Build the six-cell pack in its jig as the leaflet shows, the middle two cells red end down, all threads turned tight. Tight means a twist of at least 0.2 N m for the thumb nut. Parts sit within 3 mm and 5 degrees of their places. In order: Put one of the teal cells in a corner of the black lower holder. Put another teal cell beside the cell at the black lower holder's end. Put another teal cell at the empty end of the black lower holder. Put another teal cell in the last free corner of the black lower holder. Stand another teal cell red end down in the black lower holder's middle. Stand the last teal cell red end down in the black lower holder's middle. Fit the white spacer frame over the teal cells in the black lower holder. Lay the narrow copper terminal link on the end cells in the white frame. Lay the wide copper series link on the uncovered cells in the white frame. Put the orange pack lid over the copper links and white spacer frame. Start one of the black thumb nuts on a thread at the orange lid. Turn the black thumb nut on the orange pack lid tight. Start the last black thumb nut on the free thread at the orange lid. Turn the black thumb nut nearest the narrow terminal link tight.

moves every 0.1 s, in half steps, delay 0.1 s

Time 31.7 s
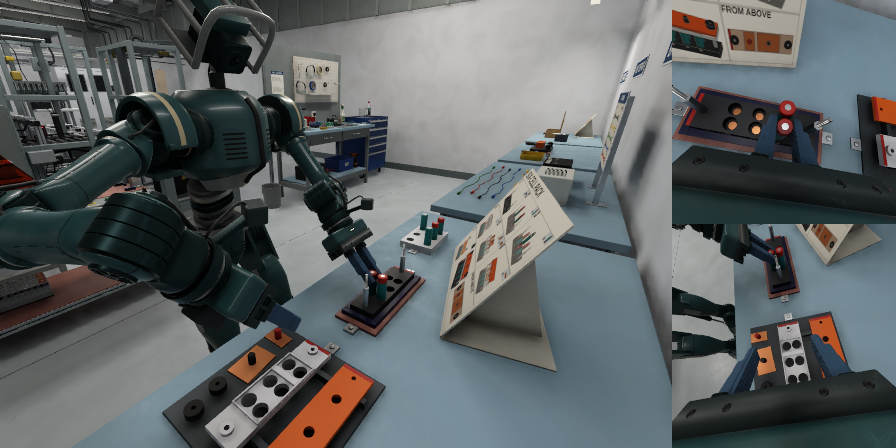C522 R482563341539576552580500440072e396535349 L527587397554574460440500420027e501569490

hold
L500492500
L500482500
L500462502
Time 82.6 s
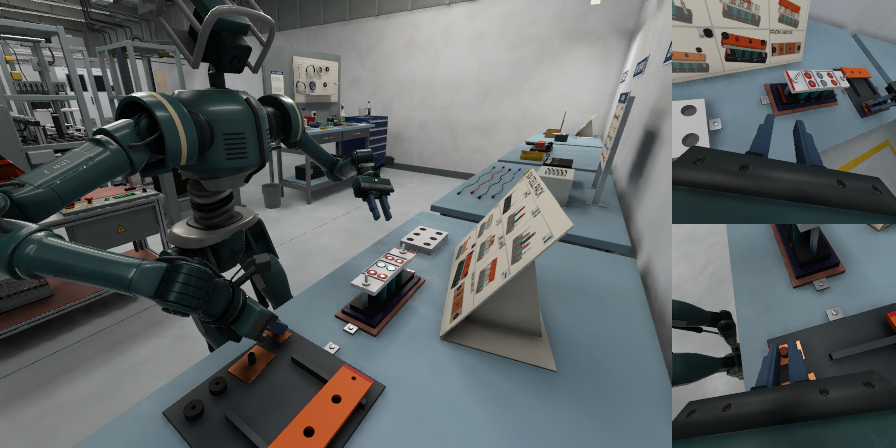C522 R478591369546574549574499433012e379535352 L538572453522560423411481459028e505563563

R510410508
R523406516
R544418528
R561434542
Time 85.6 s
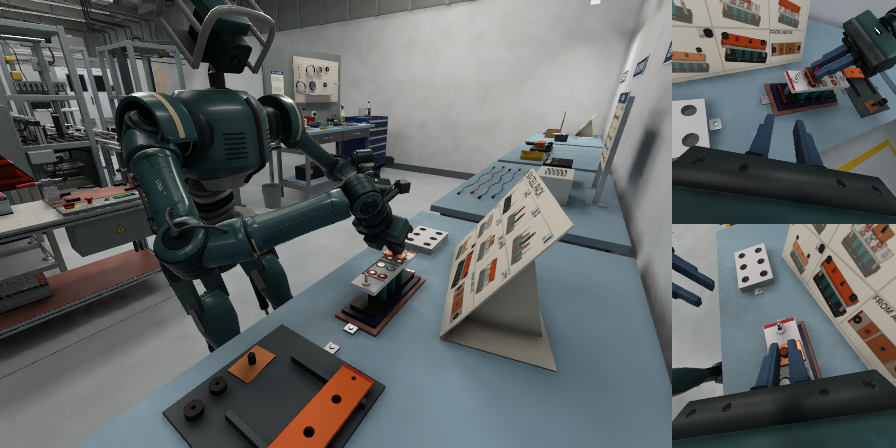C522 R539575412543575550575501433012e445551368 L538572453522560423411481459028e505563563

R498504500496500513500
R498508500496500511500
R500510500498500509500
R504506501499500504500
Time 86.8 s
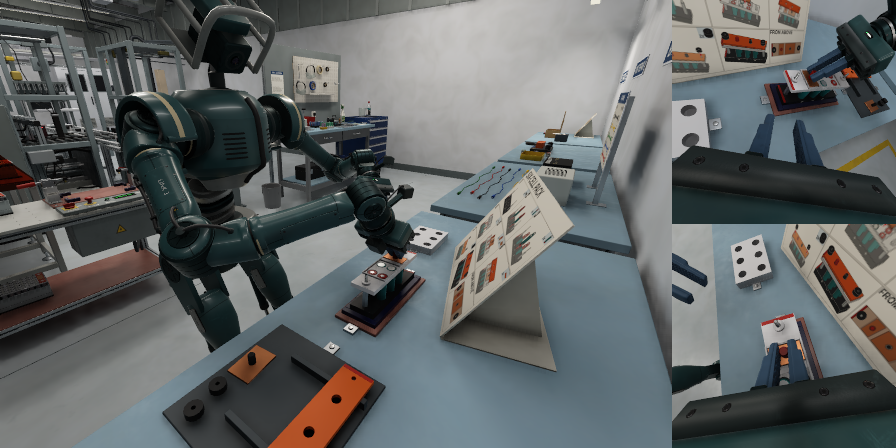C522 R540578412544575550575501433012e444552368 L538572453522560423411481459028e505563563

R498502500
hold
hold
R500502500500500500511
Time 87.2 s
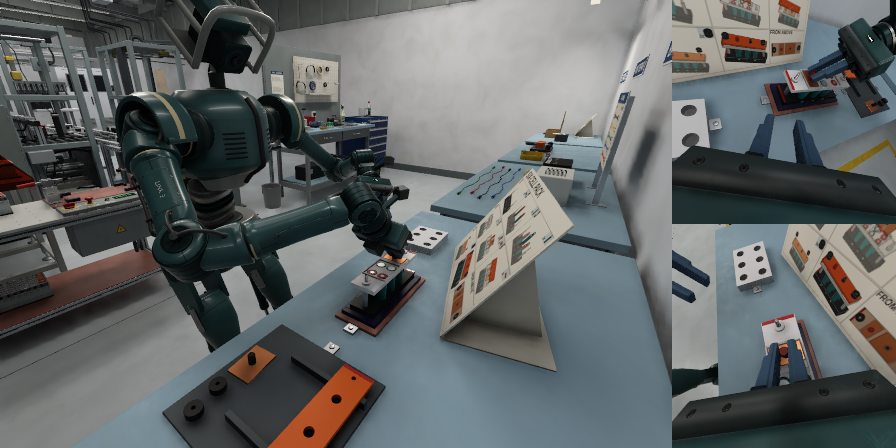C522 R539578412546573551575499433012e442554368 L538572453522560423411481459028e505563563

hold
hold
hold
R500496500
R498484500
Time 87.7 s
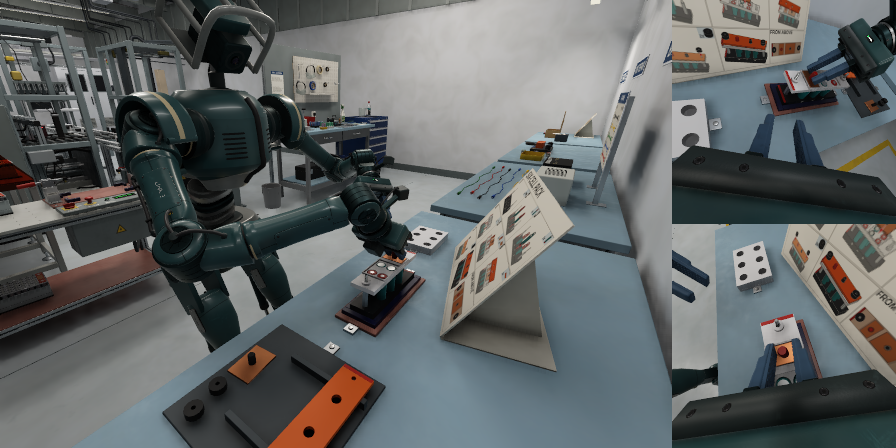C522 R539578412546573551575499433023e442554368 L538572453522560423411481459028e505563563

R493466495
R481450483 L500500500
R459456467500498500507
R438478449
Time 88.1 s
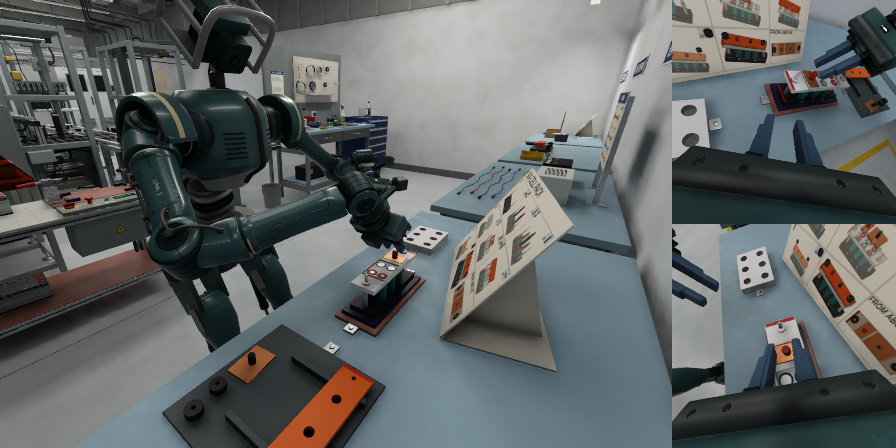C522 R536570409546573550575499433023e439550363 L538572453522560423411481459028e505563563

R426500439500496500500
R421506435
R421504437500496502500
R421504435
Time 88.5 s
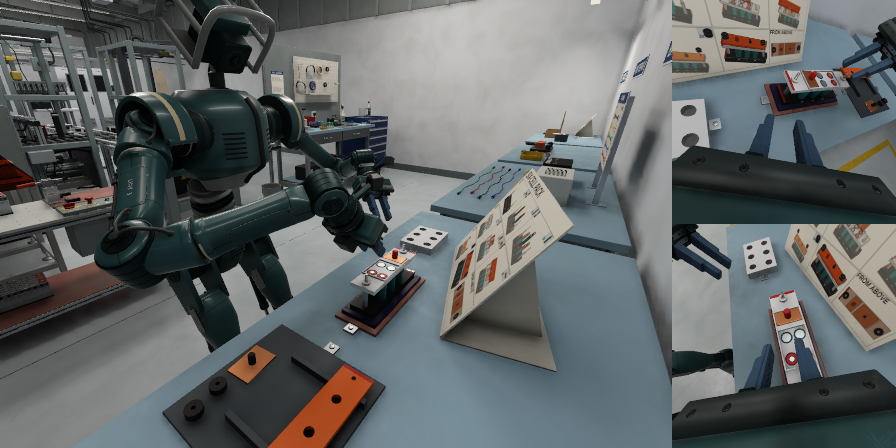C522 R520569396545573551576499435030e421549356 L538572453522560423411481459028e505563563

R423504437500496500500
R423504437
R423504435500496500500
R421506435
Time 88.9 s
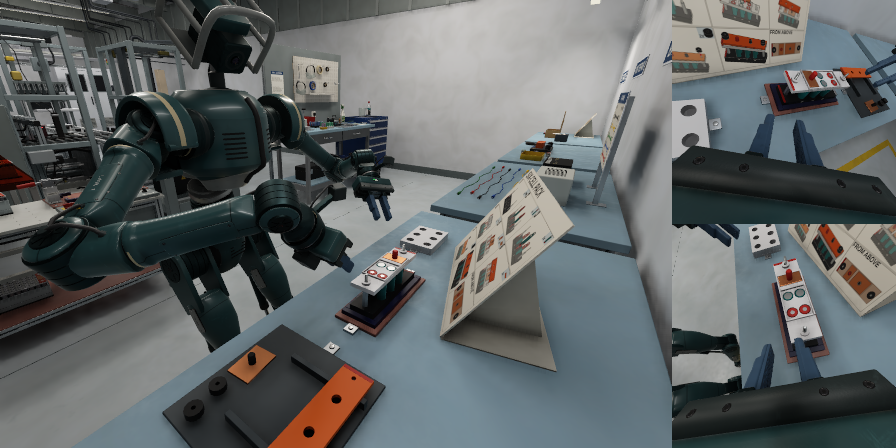C522 R502570382544573552577498437030e402544351 L538572453522560423411481459028e505563563

R421506437500496502500
R424504439
R423506435500498500500
R423508435500496500500
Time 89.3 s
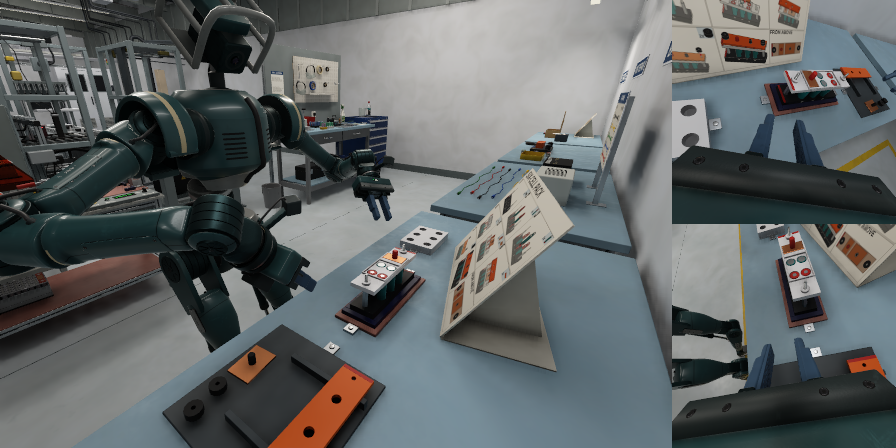C522 R485571367543573553579499438030e386535350 L538572453522560423411481459028e505563563

R428522440
R438546449
R452562462500498500500
R474568478
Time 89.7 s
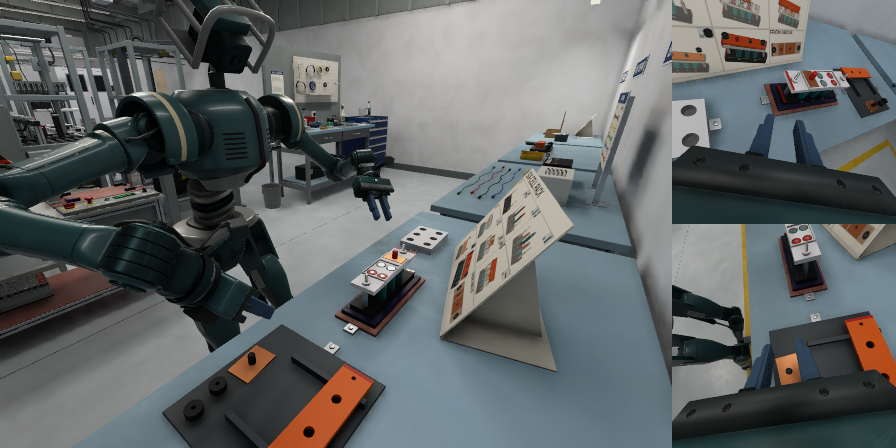C522 R470578355542573554580499440030e377528352 L538572453522560423411481459028e505563563

R490558492
R498538498
R498524500
R500514500
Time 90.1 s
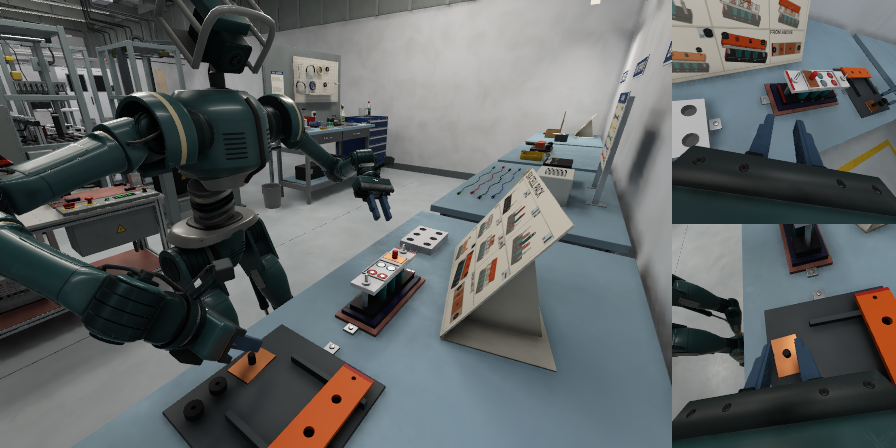C522 R468589353542573554580498440030e378532352 L538572453522560423411481459028e505563563

hold
R500502500
R500502500
hold
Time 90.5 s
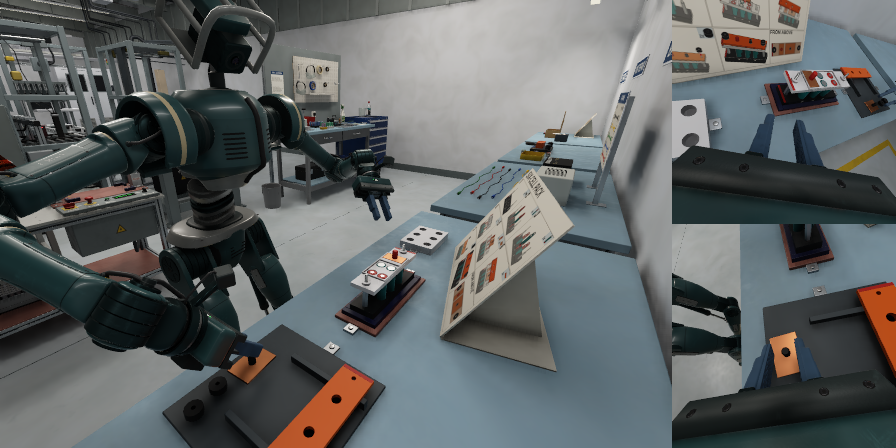C522 R468590353541573554580499440030e378532352 L538572453522560423411481459028e505563563

hold
hold
R501506504500500500493
R503514507
R503524507500500502500
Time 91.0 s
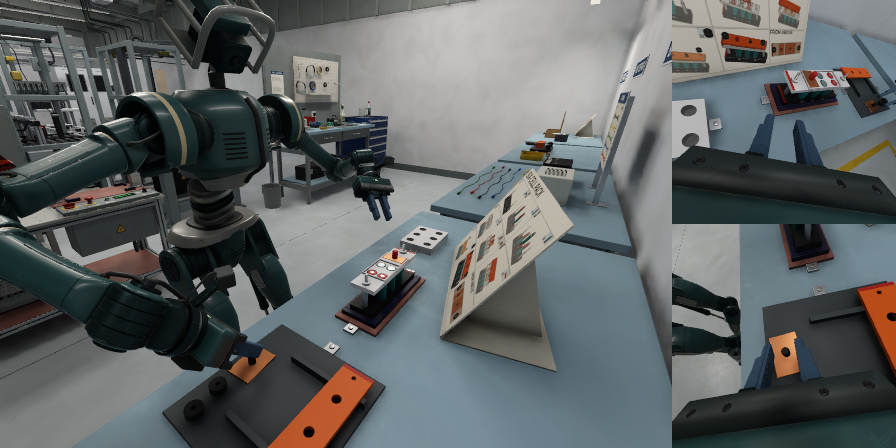C522 R468591354541573554580499440023e378533352 L538572453522560423411481459028e505563563

R503530506
R503528504
R500522502
hold
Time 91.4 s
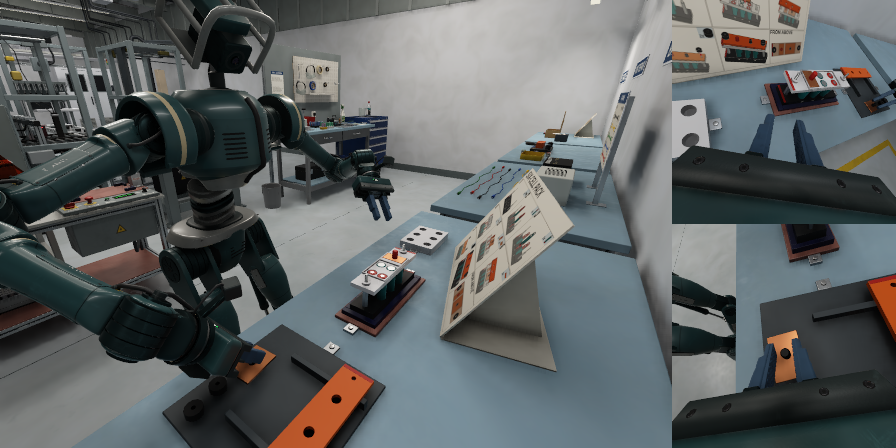C522 R469597355541573554580499440023e380536353 L538572453522560423411481459028e505563563

R500502500
R500500500500498500477
hold
hold
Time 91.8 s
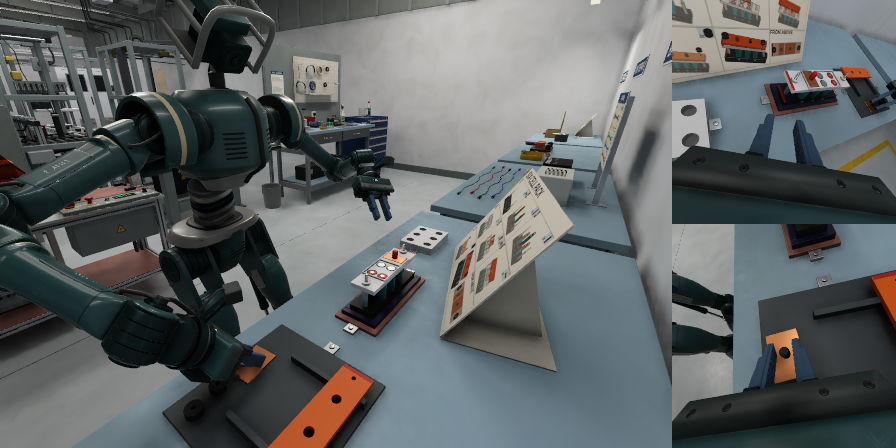C522 R469598355540573555581499441017e380537353 L538572453522560423411481459028e505563563

hold
hold
hold
R500488500
R500472500
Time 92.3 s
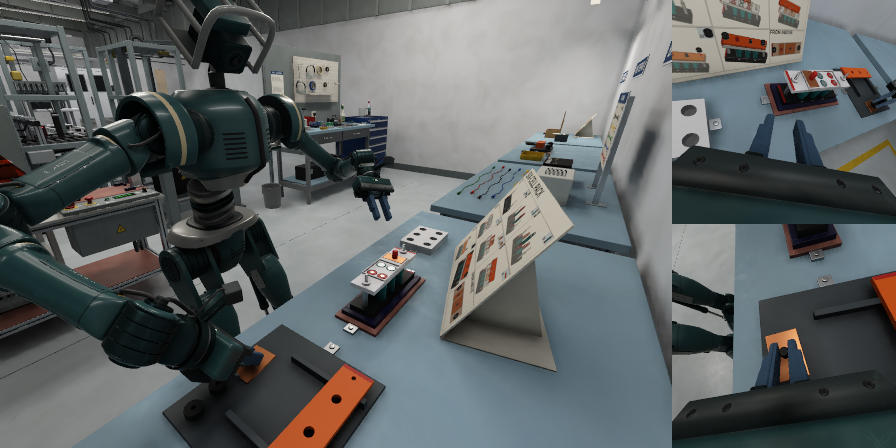C522 R469598355540573555581499441012e380536353 L538572453522560423411481459028e505563563

R502444500
R502420502
R512408508500500500500
R524406518500502500500
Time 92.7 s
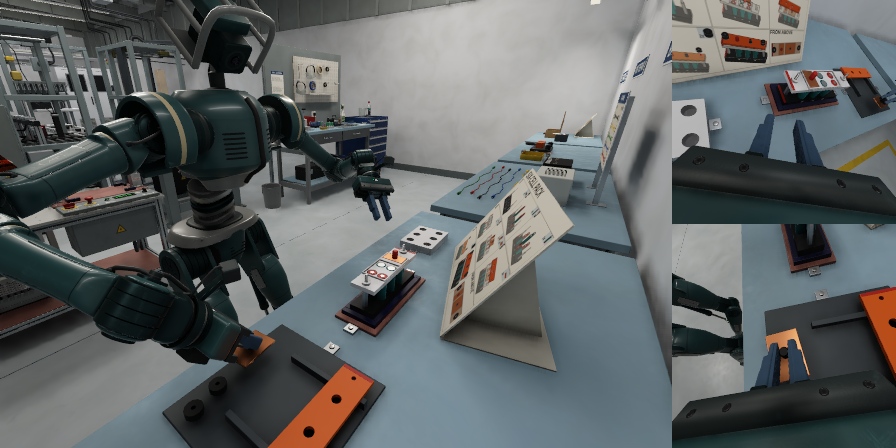C522 R469584355540574554581499441012e378530352 L538572453522560423411481459028e505563563

R542418531
R561434544500502500500
R575460553500504500500
R582480560
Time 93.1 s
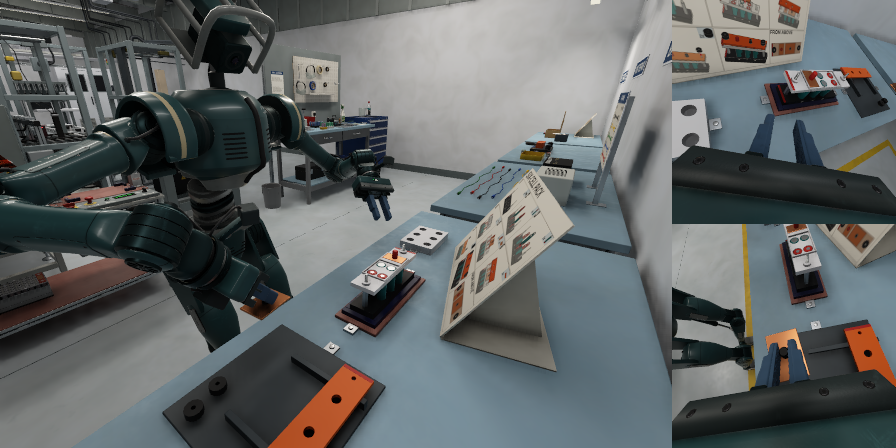C522 R480567363541574553580499439012e386534350 L538572453522560423411481459028e505563563

R585492564502504498500
R585496562
R585500562500504500500
R585500562500504500500
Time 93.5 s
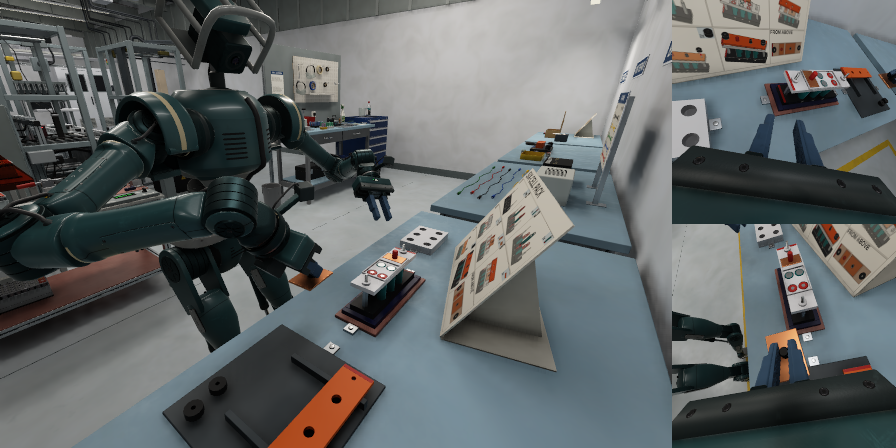C522 R499566377543574553578500438012e405544351 L538572453522560423411481459028e505563563

R582500560500504498500
R585500562500506498500
R585500562
R580502558500504500500
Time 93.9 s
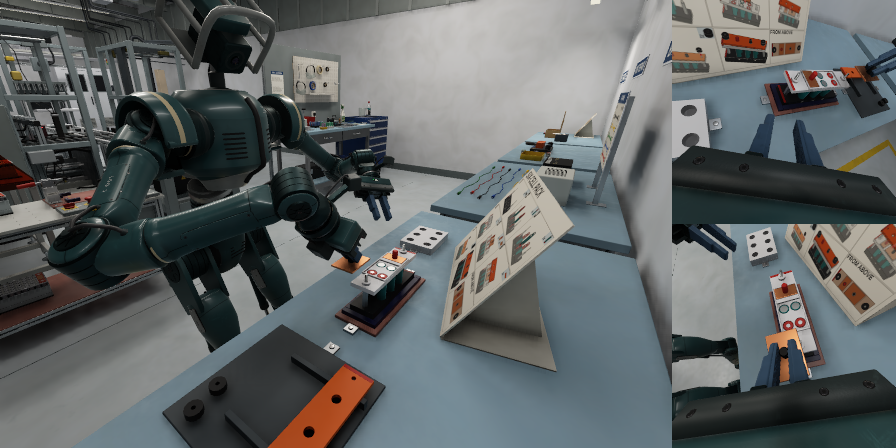C522 R517566391544574551576499435012e424548356 L538572453522560423411481459028e505563563

R566518547
R545532532
R521536516500502498500
R507530505
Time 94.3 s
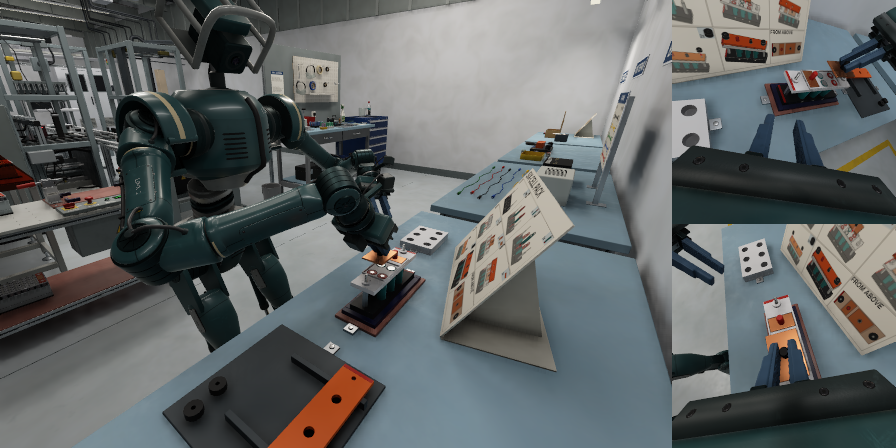C522 R530571400545574550575499434012e433551361 L538572453522560423411481459028e505563563

R500520498
R498510498
R498504500
R500502500
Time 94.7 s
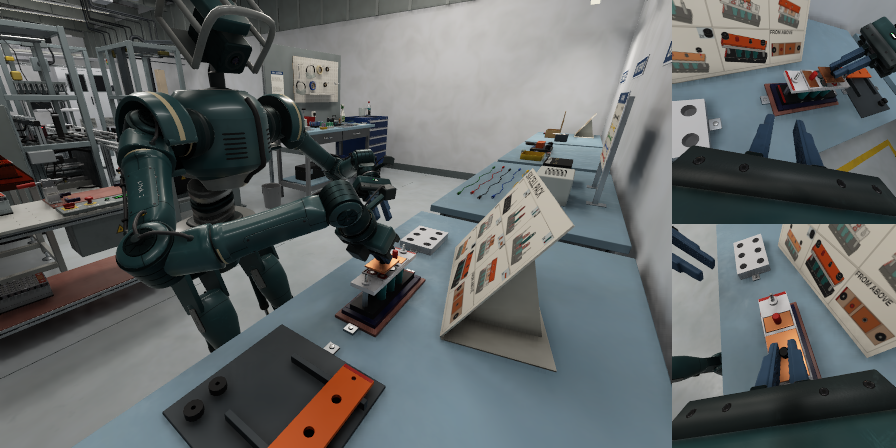C522 R530574400546574550575499433012e433552361 L538572453522560423411481459028e505563563

R500502500
hold
hold
hold
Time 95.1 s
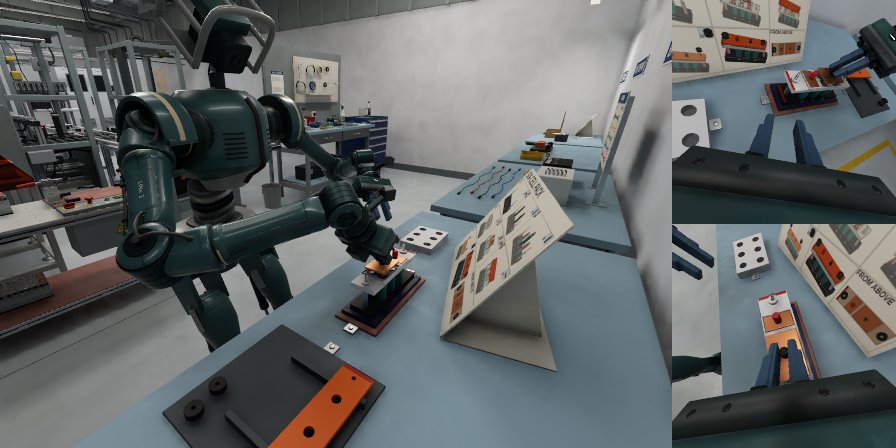C522 R530575400546574550575499433012e433552361 L538572453522560423411481459028e505563563

R500500498
hold
R500500500
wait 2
R498502500501500504500
R498502500502500510500
R498502500502500512500
R498502500502500510500
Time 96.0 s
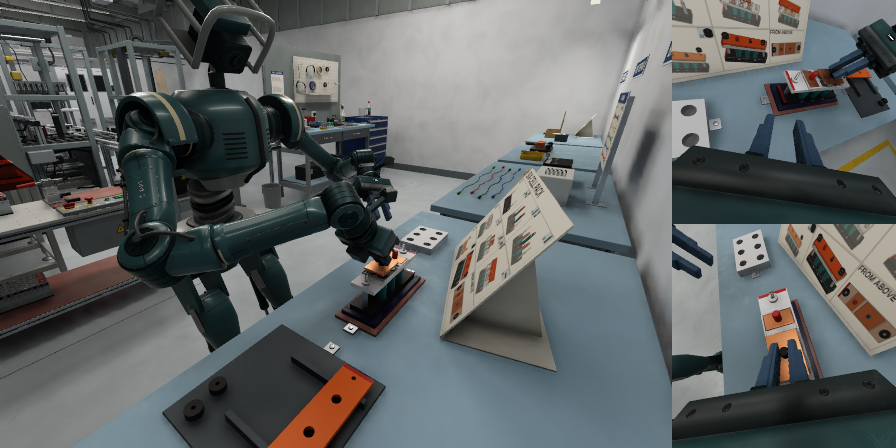C522 R530575400542575551574503433012e434551362 L538572453522560423411481459028e505563563

R500506500499500508500
R500510498499500506500
R504506499
R506502501
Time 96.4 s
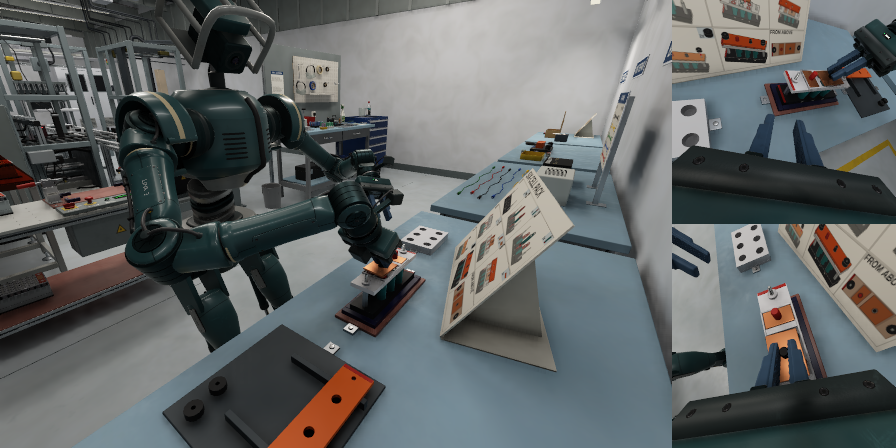C522 R530577400538577551574507433012e436551362 L538572453522560423411481459028e505563563

R506500501
R504500501499500496500
R502502500501500492500
R500502500502500487500
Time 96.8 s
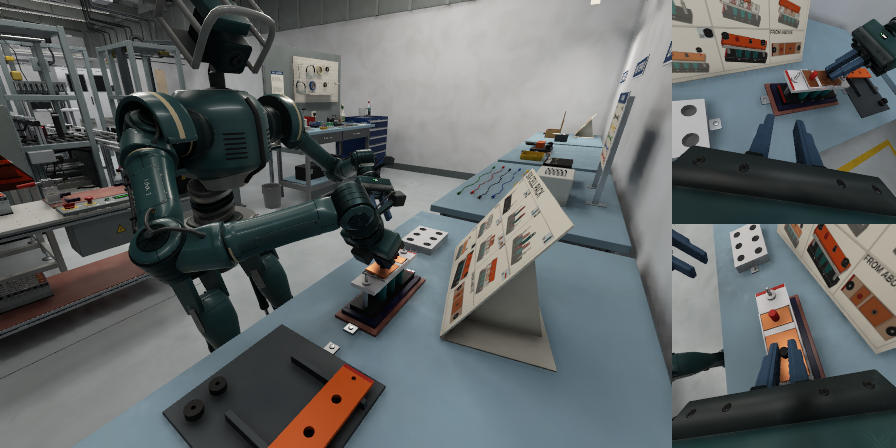C522 R531577400539577550574506433012e436552363 L538572453522560423411481459028e505563563

R498504500500500488500
R498504500500500490500
R498502498
R496502499500500498500
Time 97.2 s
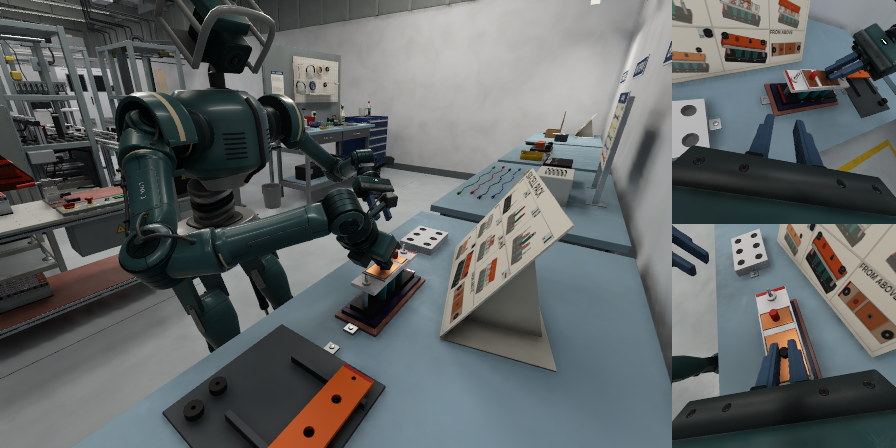C522 R531578400546573551575500433012e432553362 L538572453522560423411481459028e505563563

hold
hold
hold
R500502500500500502511
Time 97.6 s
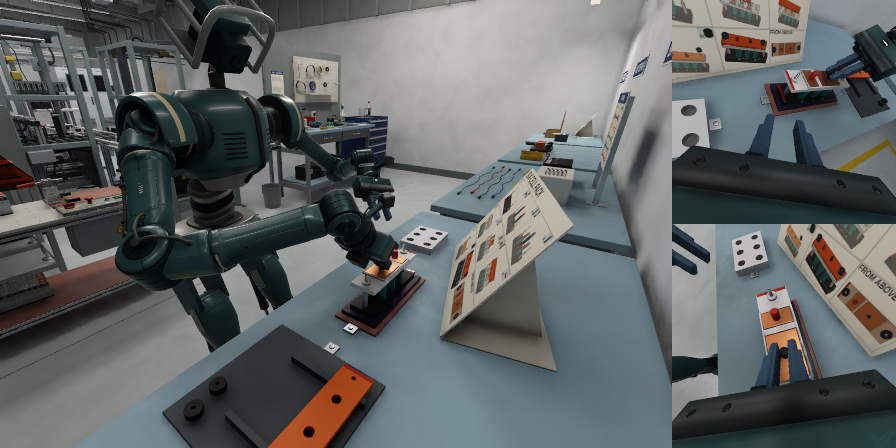C522 R530578400546573551575499433012e432554362 L538572453522560423411481459028e505563563

hold
hold
hold
R500494500
R500482500
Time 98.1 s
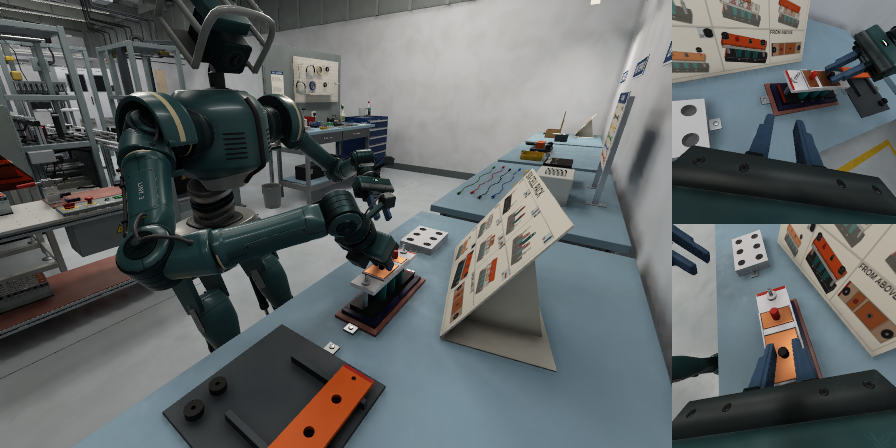C522 R530578400546573551575500433023e432553362 L538572453522560423411481459028e505563563

R496464489
R486452468
R475460442498498500540
R464482417498498500540
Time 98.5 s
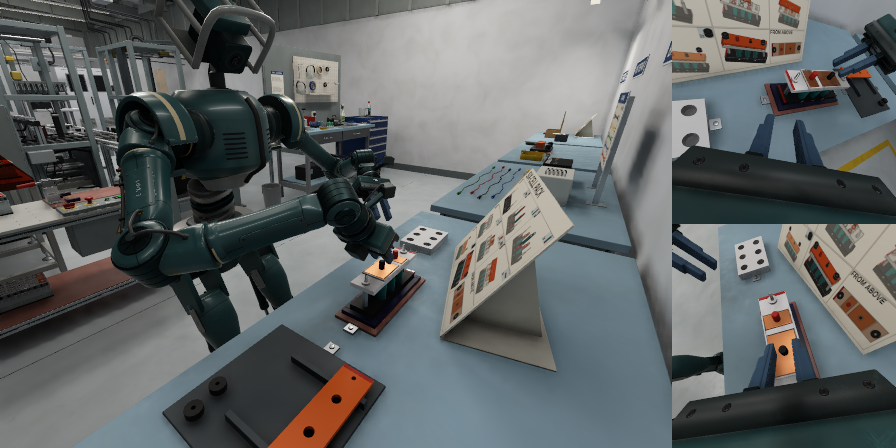C522 R528570395546573551575499433023e430549358 L538572453522560423411481459028e505563563

R457502402498498502540
R457506398498498502540
R457506402498496502500
R457506402
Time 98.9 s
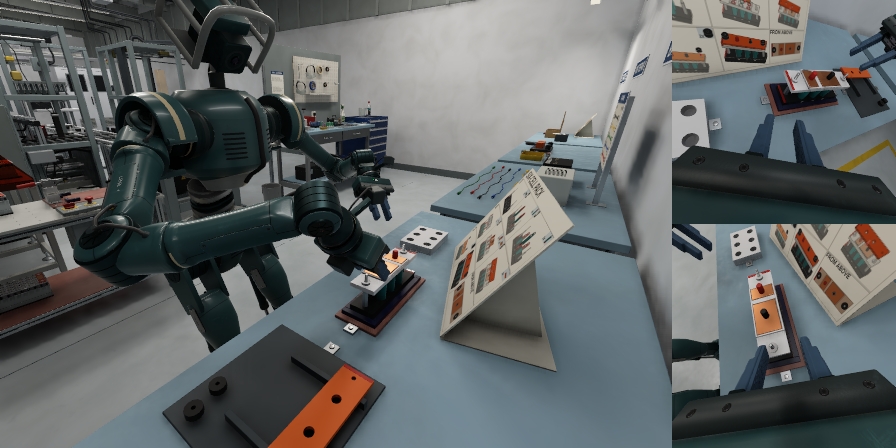C522 R519569374544574550576499435054e421546354 L538572453522560423411481459028e505563563

R457506402498498500500
R457506400498498500500
R459506400498496502500
R459504398496496503500
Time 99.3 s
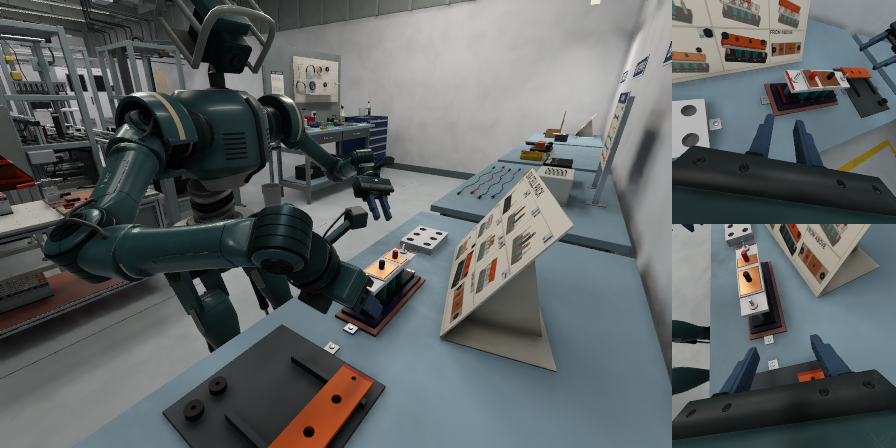C522 R509571352542575551577499436071e418542352 L538572453522560423411481459028e505563563

R457510400
R458518404496498503500
R467536421
R478558447
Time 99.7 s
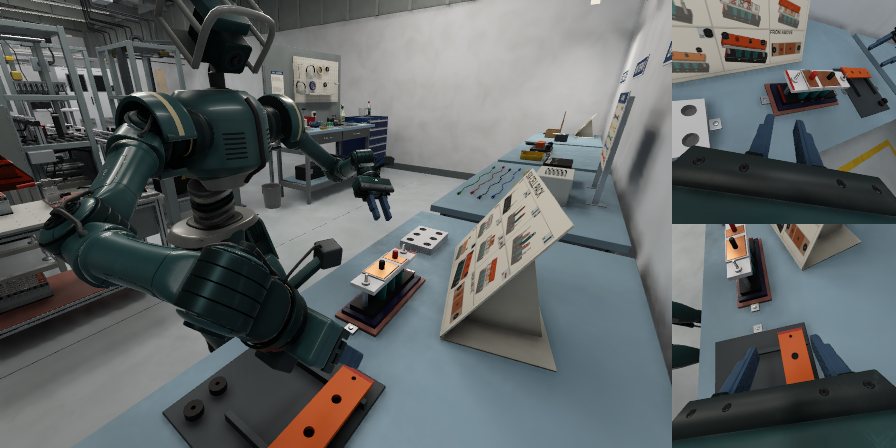C522 R500574330540576550579499438071e421538351 L538572453522560423411481459028e505563563

R489564472
R496552489
R500532498
R500518500
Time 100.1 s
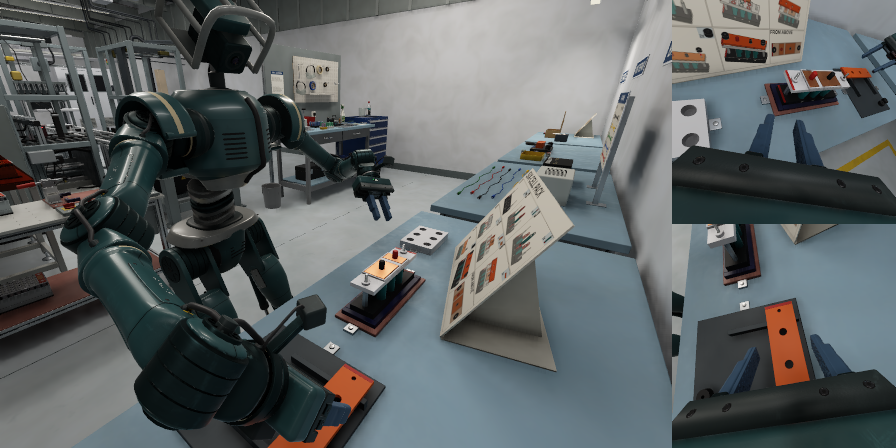C522 R498585325540577551579500438071e425539352 L538572453522560423411481459028e505563563

R500510500
hold
hold
hold
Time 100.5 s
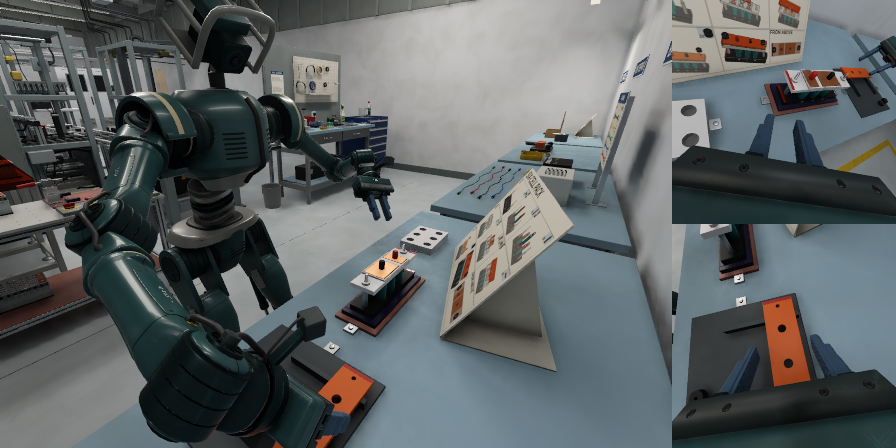C522 R498587325540577550579500438071e425540353 L538572453522560423411481459028e505563563

R503508504500500500493
R505518507
R506528509
R503532507
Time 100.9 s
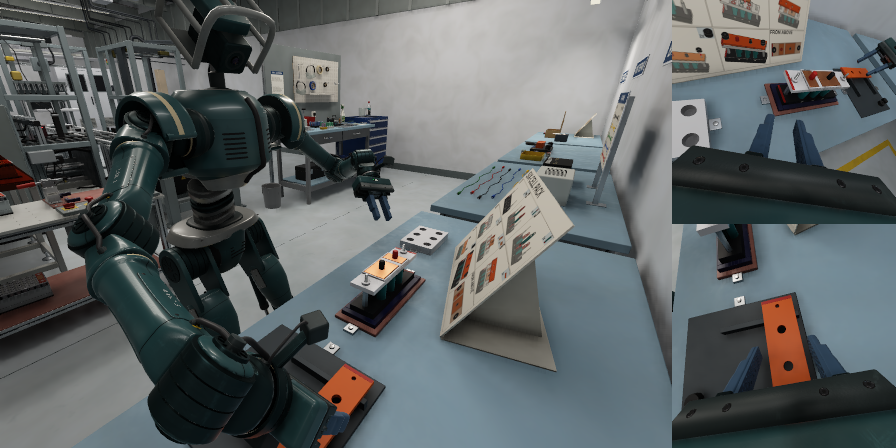C522 R499591326540577550579500438064e426541354 L538572453522560423411481459028e505563563

R501530504
R500522500
R500512500
hold
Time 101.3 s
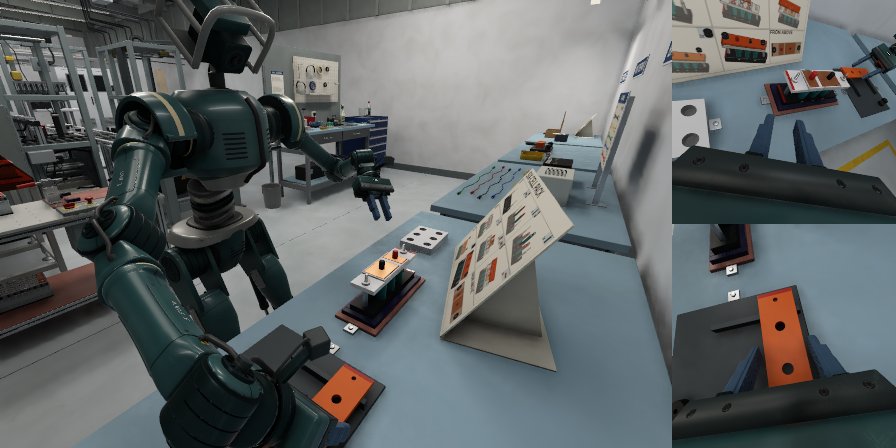C522 R499596327540577550579500438064e427543355 L538572453522560423411481459028e505563563

hold
R500500498500500500480
hold
hold
